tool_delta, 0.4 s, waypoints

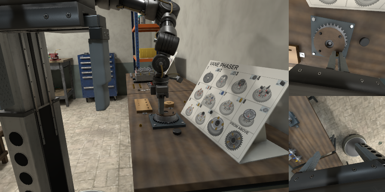R -109 56 200, 0 100 0, -99 0 10, 110. L 65 285 755, 0 100 0, 5 0 -100, 9. Base. Camera 352, -1 27 96, 100 3 0

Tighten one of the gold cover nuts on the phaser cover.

R500500500 L500500501500500614491 B500500500
